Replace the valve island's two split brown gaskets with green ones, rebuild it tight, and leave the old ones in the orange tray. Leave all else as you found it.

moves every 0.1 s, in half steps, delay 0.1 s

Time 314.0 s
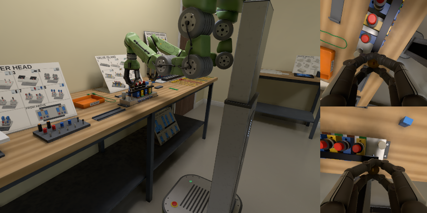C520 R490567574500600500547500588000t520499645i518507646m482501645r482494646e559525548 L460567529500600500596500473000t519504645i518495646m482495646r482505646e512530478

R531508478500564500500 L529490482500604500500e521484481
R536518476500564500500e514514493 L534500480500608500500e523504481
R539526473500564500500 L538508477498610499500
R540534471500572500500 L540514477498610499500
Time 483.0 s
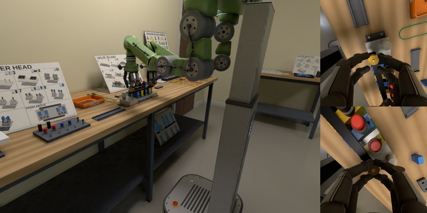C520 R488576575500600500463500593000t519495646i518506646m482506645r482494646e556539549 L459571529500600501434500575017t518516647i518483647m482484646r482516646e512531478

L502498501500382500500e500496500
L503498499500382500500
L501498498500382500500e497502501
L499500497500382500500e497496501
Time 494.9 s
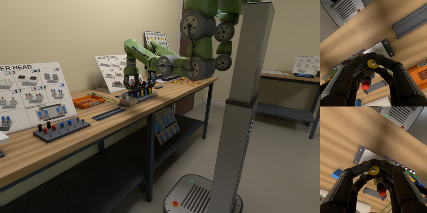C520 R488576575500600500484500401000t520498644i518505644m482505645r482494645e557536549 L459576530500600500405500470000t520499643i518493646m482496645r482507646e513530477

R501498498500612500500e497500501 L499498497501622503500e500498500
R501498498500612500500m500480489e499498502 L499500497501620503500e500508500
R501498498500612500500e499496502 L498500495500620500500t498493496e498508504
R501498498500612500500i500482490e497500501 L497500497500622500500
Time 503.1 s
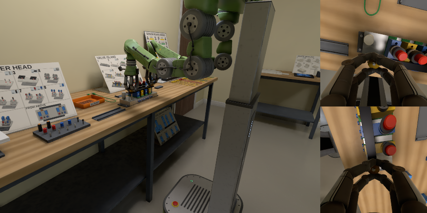C520 R488576575500600500429500570000t521500643i518508647m482505645r482499644e558535549 L459576529500600500548500588000t520498642i518492646m482501642r482508645e513533478

R502502494500568500500i500475486r500514492 L497496501502568501500m500510494r500478489
R503502493500538500500m500478488 L497496501500540500500i500525487m500510494r500476488
L497498501t498496498
Rm500476487r500513493 Li500527486r500473487e503480499
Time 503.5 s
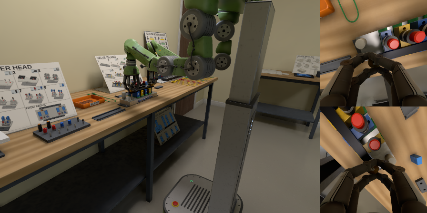C520 R488576576499600500462500592000t520501643i518508647m482508647r482501642e557538549 L459576529500600500578500562000t521495641i518488647m482504641r482512647e513531477

Ri500475486 Li500528486
Re500504500 Le500486500
Rt498508496m500474486
hold
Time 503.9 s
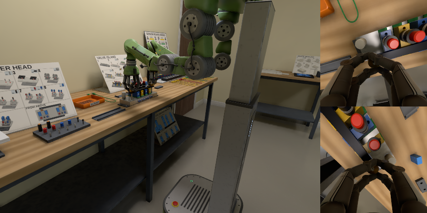C520 R488575576499600500462499592000t521502643i518507647m482509647r482500642e557538549 L459576529500600500579500562000t521495641i518488648m482504641r482512647e513529477

Rt499507497m500475487
Rt499501499i500484491m500483491r500505497 Lt498503501i500520490m500501499r500480491
Rt498488503i500500497m500498497r500491502 Lt498515504i500504496m500487503r500495497
Rt498480504i500511499m500509499r500481504 Lt498524505i500494498m500477505r500506499
Rt498478504i500514500m500510500r500479505 L499496502t498527507i500493499m500474507r500506499
R502500490498502499500t498479504i500513501r500475506 Lt497530508m500468509
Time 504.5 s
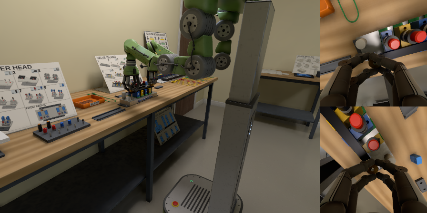C520 R488576576499600501462499593002t521494643i518512646m482514646r482498641e557538549 L459576529500600500579500562000t521499639i518486646m482504638r482516647e514528477

Rt498479504i500506501m500504500r500474506 Lt497530508m500465510r500503500
Rt498479504i500501500r500472506 Lt497533509m500462509
Rt497488502i500499500r500472506 Lt499505502m500462509
Rt499503500r500498501 L493506497t501492499m500484503
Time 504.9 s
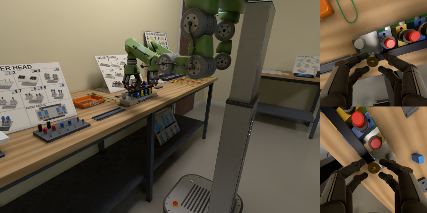C520 R489576575500600500463500593033t519472647i518521647m482520646r482473647e557538549 L459575529500600500579500561035t518532648i518481646m482474647r482520646e514528477

R497496501t500508499r500509499 L496496498t501489499m500508499
R502488501t501508499r500511499 L503486499m500515498
R506478500t501501500i500503500m500503500r500504499 L506478500t500501500i500496500m500509499r500503500
R505468498t500499500 L506470500t500502500
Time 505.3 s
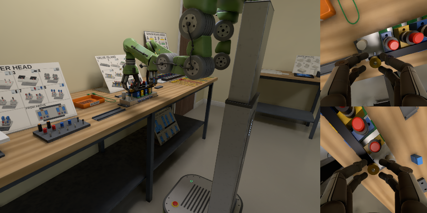C520 R488575575500600500463500593026t518479646i518520646m482520646r482478647e557538549 L458574529500600500579500561025t518521647i518480646m482475647r482520646e513527477

R503460499500498500500e495488502 L503462499500498500500m500501500e493492506
R500450504500490500500 L499460497500482500500
R501442513501482498500 L495458496500464500500
R506440533501474498500 L487452490500444500500
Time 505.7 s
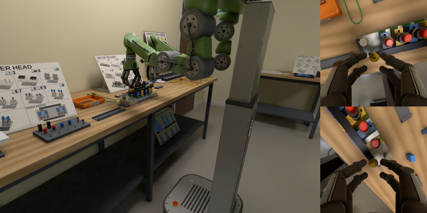C520 R488565576500600500458500591030t518477647i518523646m482523646r482477647e556533550 L458567529500600500573500568030t518523647i518477646m482477647r482523647e513525478

R509448551500470500500 L477448482500428500500
R510464558500472500500 L465456475500422500500
R509482556500478500500 L456468471500424500500
R508492549500484500500 L457482469500436500500
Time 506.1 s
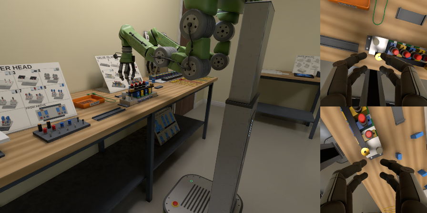C520 R490556586500600500441500580030t518477646i518523646m482523646r482477647e555521554 L452557525500600500529500596031t518523647i518477646m482477647r482523647e509520478

R507496542500486500500e497484518 L460492471500450500500
R508498538502486501500e496488520 L467496475500460500500
R509502536502486501500e494496519 L471498477500462500500
R507510531500488500500e496504516 L472500478499462502500e480500501
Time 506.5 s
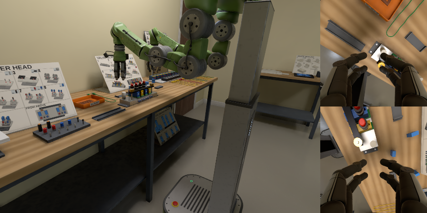C520 R491555595500600500433500574030t518477646i518523646m482523646r482477647e554518558 L444555520500600501496499600031t518523647i518477646m482477647r482523647e503520478

R505512524500488500500e495504513 L475502481499464502500e482498501
R504508512e497504507 L480508485500466500500e487500499
R503502503502498501500e499502502 L487512490500470500500e490504498
L494508493500482500500e495504502
